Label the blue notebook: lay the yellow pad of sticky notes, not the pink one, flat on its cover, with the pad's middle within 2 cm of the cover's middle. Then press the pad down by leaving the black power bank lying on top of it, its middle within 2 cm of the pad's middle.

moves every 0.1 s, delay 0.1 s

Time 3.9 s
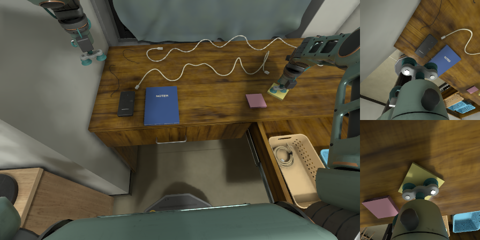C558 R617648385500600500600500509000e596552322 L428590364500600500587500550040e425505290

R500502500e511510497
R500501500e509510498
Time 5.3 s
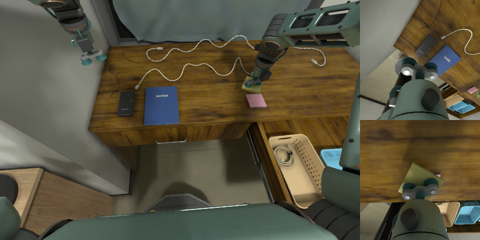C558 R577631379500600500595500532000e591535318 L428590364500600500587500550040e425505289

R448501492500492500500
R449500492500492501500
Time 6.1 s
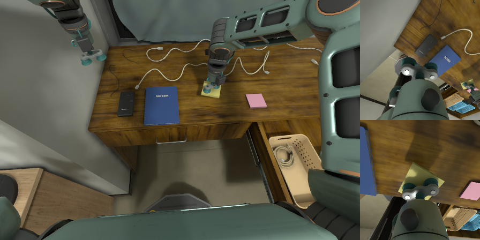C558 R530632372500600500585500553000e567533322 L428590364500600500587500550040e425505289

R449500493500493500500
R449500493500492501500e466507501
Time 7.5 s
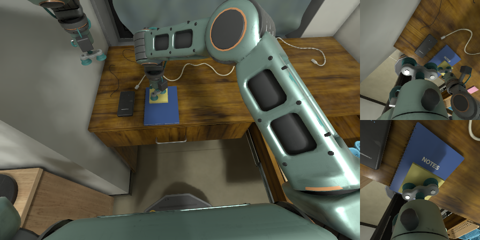C558 R477632364500600500565500576000e525542318 L428590364500600500587500550040e425505289

R503512501
R505525501
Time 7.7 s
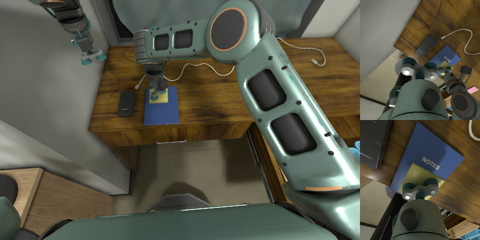C558 R477632364500600500565500576000e525542319 L428590364500600500587500550040e425505289

R503526501
R501522500500501500500
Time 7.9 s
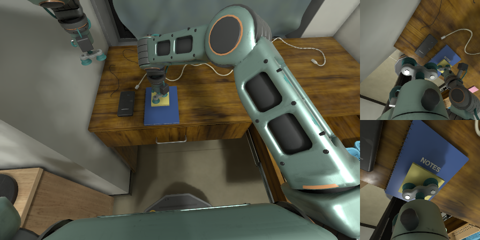C558 R478639364500600500565500576000e525545320 L428590364500600500587500550040e425505289

R500517499
R500511499501500500530
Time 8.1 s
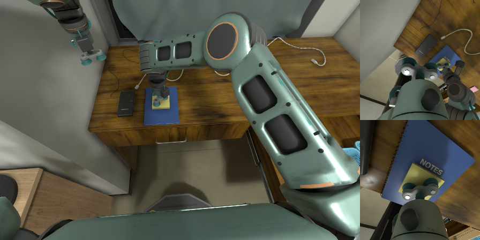C558 R478643364500600500566500575000e525549320 L428590364500600500587500550040e425505289

R501505500
hold
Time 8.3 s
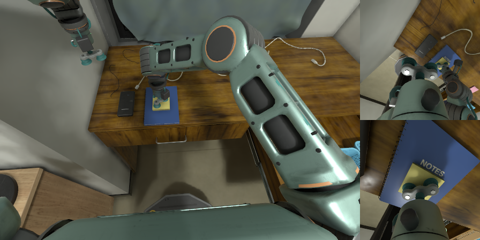C558 R478645364500600500566500575000e525550321 L428590364500600500587500550040e425505289

R500502500
hold
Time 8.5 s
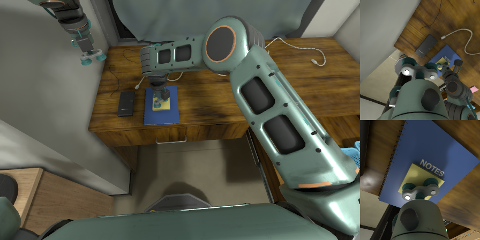C558 R478645364500600500566500575040e525550321 L428590364500600500587500550040e425505289

R500500500
hold
hold
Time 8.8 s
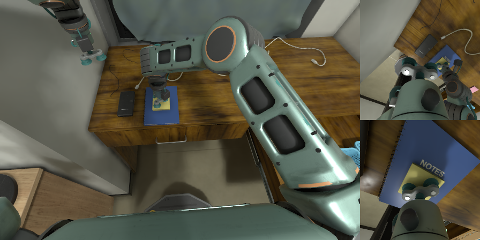C558 R478645364500600500566499575040e525550321 L428590364500600500587500550040e425505289

hold
R500490500 L502506500500492500500
R501478500 L505513500500484500500
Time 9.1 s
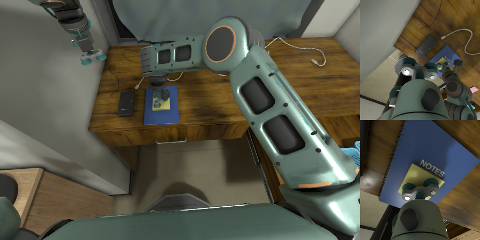C558 R478645364500600500566499575040e525550321 L428590364500600500587500550040e425505289

R504466500 L507518501500482500500
R508459499 L508521501500482500500
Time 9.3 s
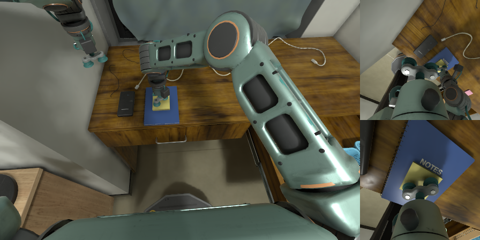C558 R478640364500600501566499575040e526547320 L429592364500600500580500560040e424506291

R518459498 L509522500500482500500
R528464496 L509523500500482500500
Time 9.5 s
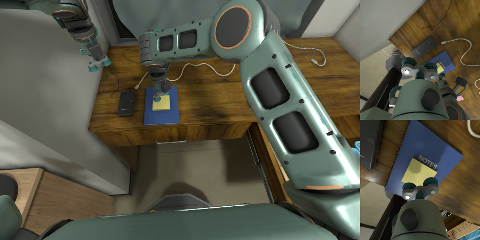C558 R480631364500600501566499575040e528540319 L430597364500600500571500570040e424509293

R537472496e537473498 L509524501500482500500
R543480495 L509524501500482500500
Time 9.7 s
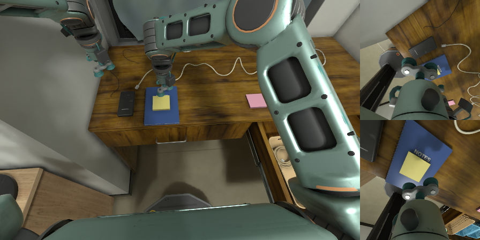C558 R486623363500600501566499575040e534532318 L432603364500600500560500580040e423511295

R546485495499500500500 L508525501501482500500
R547487494 L507525500501482500500
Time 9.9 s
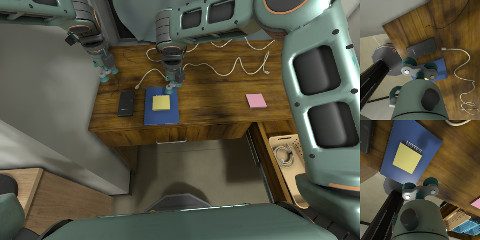C558 R495619362500600501566499575040e544527317 L434608365500600499548501587040e422514298

R546487494 L507524500500482500500
R546487494 L505523500500482500500
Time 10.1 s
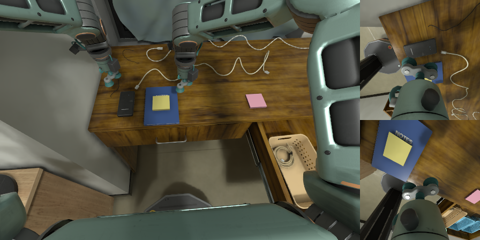C558 R506616361500600500566500575040e553523316 L436614365500600500536500593040e421518300

R547488494 L503522500500482500500
R545489494e537489488 L501521500500482499500
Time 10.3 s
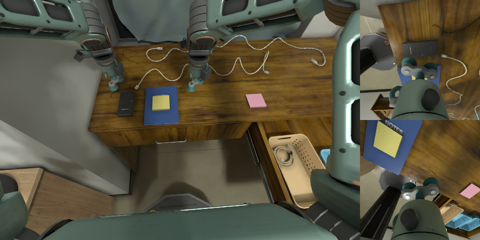C558 R516613360499600500566500575040e561519314 L437619365500600500522500598040e420521303

R544488495e536490487 L499519501501482499500
R539488496 L495517501500483499500
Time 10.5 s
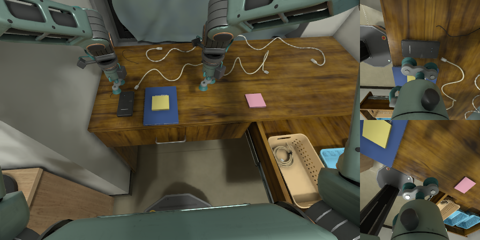C558 R526610358499600500566500575040e568516312 L437623365500600500508500600040e417524305

R532490497 L494512501500489499500
R522492499 L492507502
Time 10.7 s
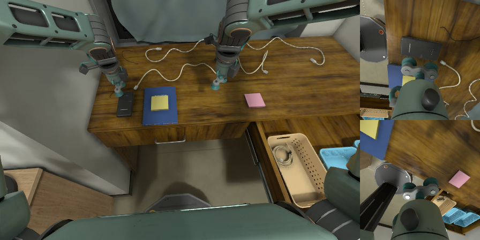C558 R536608357498600500566501575040e575514309 L437626365499600500495500600040e415527307

R507495501
hold
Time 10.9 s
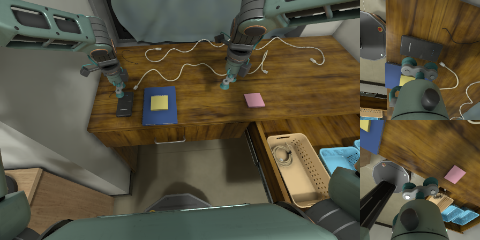C558 R543606356498600500566501575040e579513306 L437627365499600501492499600040e414527307

L491504501
R492499501
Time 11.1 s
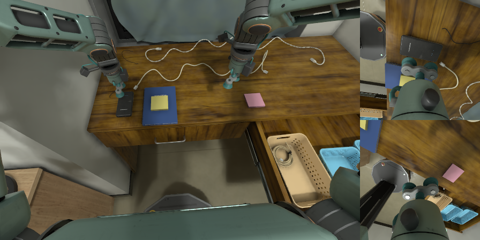C558 R544606356499600500566501575040e580512305 L437627365499600501492499600040e414527307

hold
L491506502
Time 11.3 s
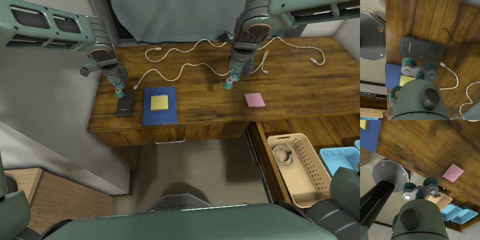C558 R544605356499600500566501575040e580512305 L437627365499600501492499600040e414527307

L492518502
L493532501499499498500
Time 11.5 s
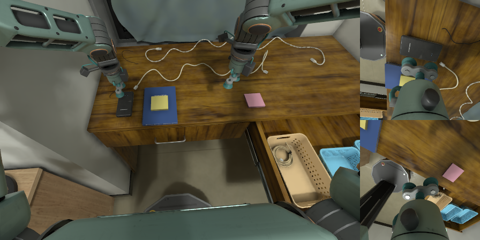C558 R544605356499600500566501575040e580512305 L436628366499600501492499600040e414528307

R492501503 L493536502
L493503502500500499500
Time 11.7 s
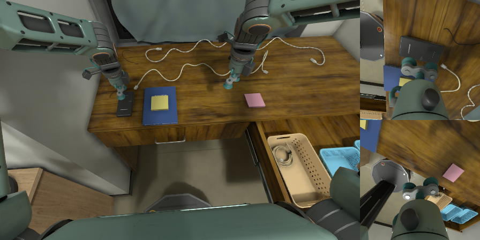C558 R544606356499600500566501575040e580512306 L437630365499600501492499600040e415529309

R492499502 L493504502
hold
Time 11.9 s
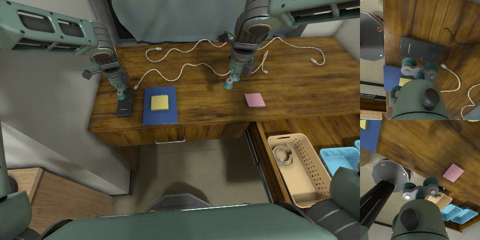C558 R544605356499600500566501575040e580512306 L437630365499600501492499600040e415529309

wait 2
L494504502
Le507496499
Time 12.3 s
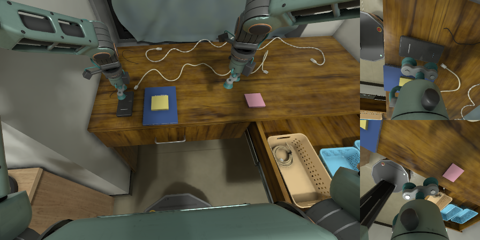C558 R544605356499600500566501575040e580512305 L437630365499600501492499600040e415529309

Le510494499
L496502501
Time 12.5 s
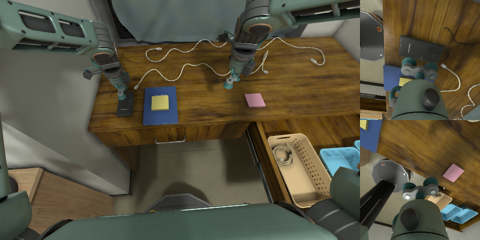C558 R545605356499600500566500575040e582512305 L438631365499600501492499600040e418528308

hold
R501500499
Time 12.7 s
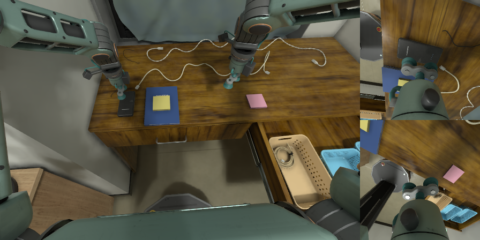C558 R545605356500600500566500575040e583512304 L439631365500600501492499600040e421528307

hold
R500500500
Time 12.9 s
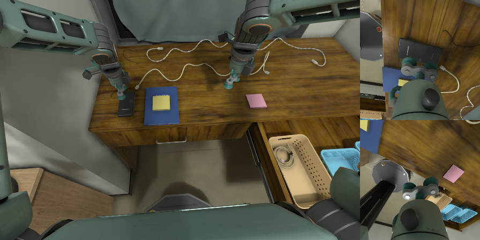C558 R545605356500600500566500575040e583512305 L438631365500600501492499600040e420528308

hold
Le507496499
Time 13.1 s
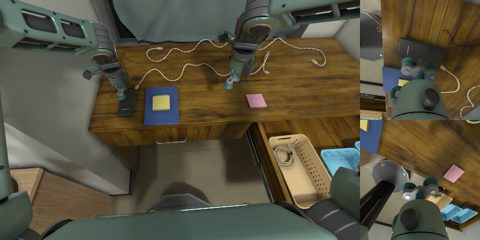C558 R545605356500600500566500575040e583512304 L439631365500600501492499600040e421528307

Le512493498
hold
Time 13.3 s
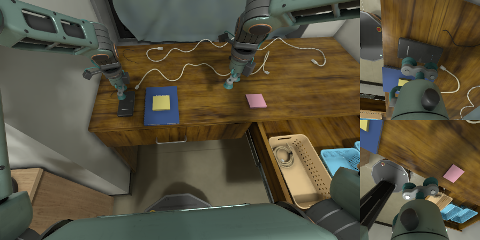C558 R545605356500600500566500575040e583512304 L438631365500600501492499600040e422527307

hold
hold
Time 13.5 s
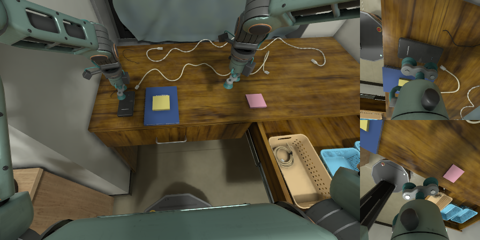C558 R545605356500600500566500575040e583512305 L438631365500600501492499600040e424526307

L499512500
L499524500
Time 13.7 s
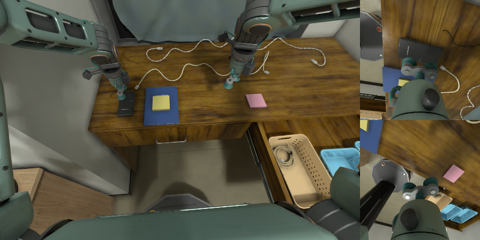C558 R545605356500600500566500575040e583512304 L438631365500600501492499600040e424526307

L499527501500499500500
L499524501
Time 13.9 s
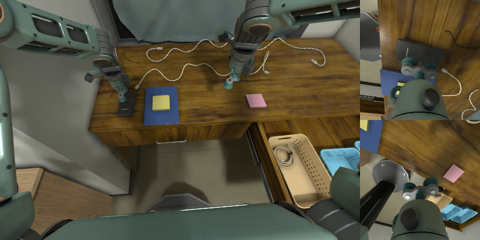C558 R545605356500600500566500575040e583512305 L438636365500600501492499600040e423529309

L500520499
L500517499500499499460
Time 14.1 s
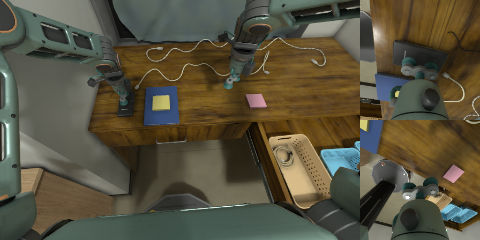C558 R545605356500600500566500575040e583512304 L438642365500600500492500600040e424533311

L500513500
L500510500500500500500
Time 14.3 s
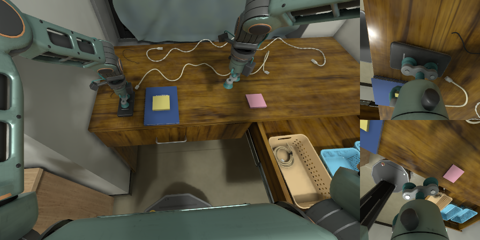C558 R545605356500600500566500575040e583512305 L438646365500600500491500600040e423536312

L500505500
hold
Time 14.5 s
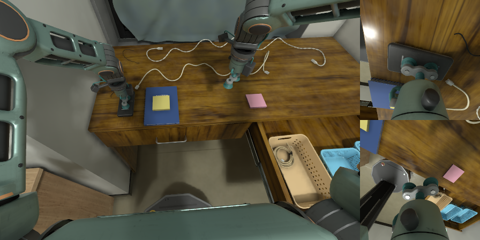C558 R545605356500600500566500575040e583512304 L438648365500600500491500600000e423537313

hold
hold
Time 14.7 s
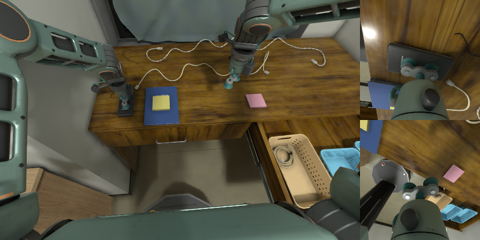C558 R545605356500600500566500575040e583512305 L438648365500600500491500600000e423538313

hold
hold
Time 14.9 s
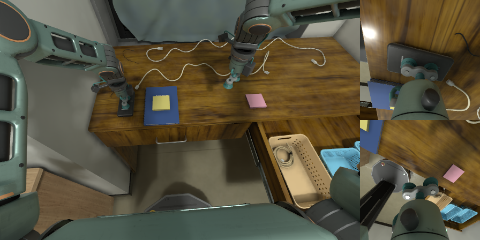C558 R545605356500600500566500575040e583512305 L438648365500600500491500600000e423538313

L500490500
L501478500
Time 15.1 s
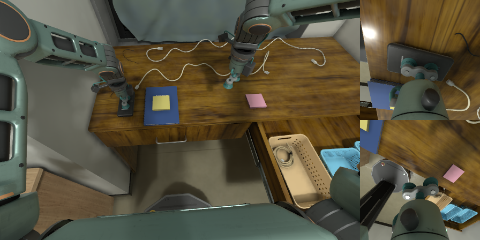C558 R545605356500600500566500575040e583512305 L438648365500600500491500600000e423538313

L505466500e506476489
L511459499
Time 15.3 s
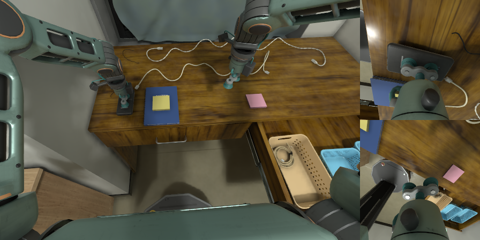C558 R545605356500600500566500575040e583512304 L438644365500600500491500600000e423534311

L524462499
L536472499
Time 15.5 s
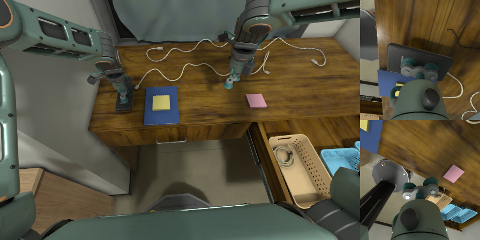C558 R545605356500600500566500575040e583512304 L440635365500600501491499600000e425528309

L543484499
L547493499
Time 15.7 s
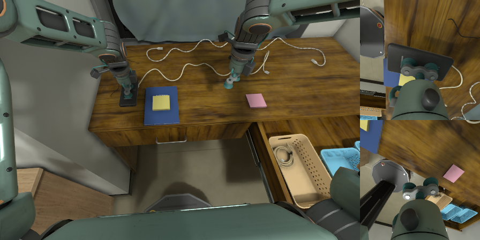C558 R545605356500600500566500575040e583512305 L448628365500600501491499600000e429524307

L547498499
L546499499
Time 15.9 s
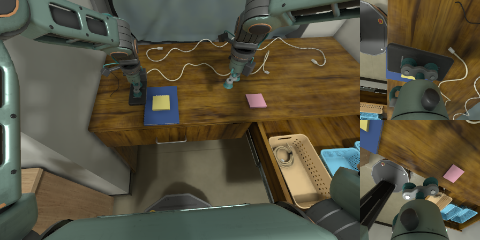C558 R545605356500600500566500575040e583512304 L459627365500600500491500600000e435524307

L540499499
L531500499500500500500
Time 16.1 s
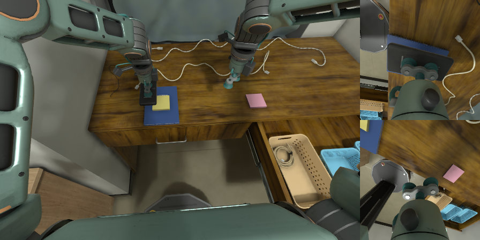C558 R545605356500600500566500575040e583512304 L469627365500600500491500600000e441526308

L517500499
L505499500
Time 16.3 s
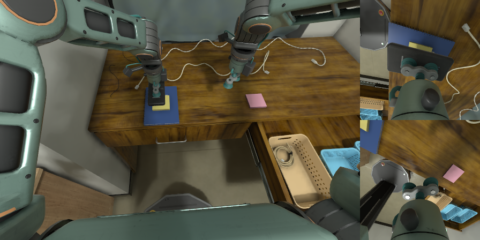C558 R545605356500600500566500575040e583512304 L476627364500600500491500600000e446527309

hold
hold
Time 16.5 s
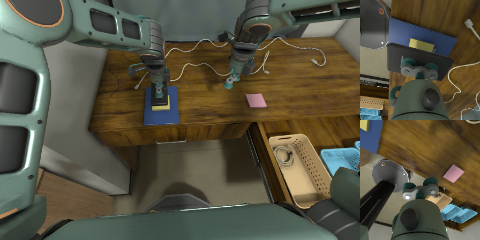C558 R545605356500600500566500575040e583512304 L478627364500600500491500600000e447527309

L500510499
L501520499
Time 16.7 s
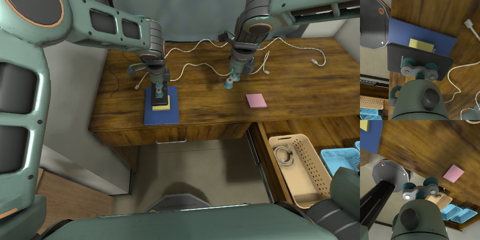C558 R545605356500600500566500575040e583512304 L478627364500600500491500600000e447527309

L500522499
L500520500
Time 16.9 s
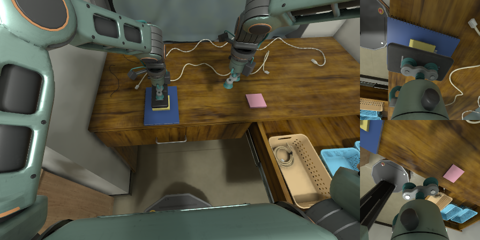C558 R545605356500600500566500575040e583512305 L478631364500600500491500600000e447530310

L500517499
L500513499
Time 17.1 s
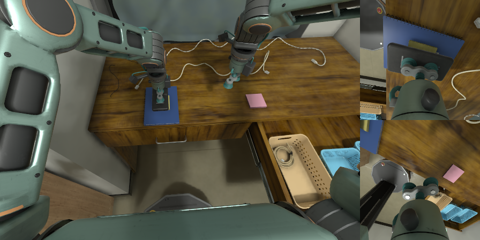C558 R545605356500600500566500575040e583512304 L478636364500600500491500600000e447533312

L500510500
L500507501500500500530
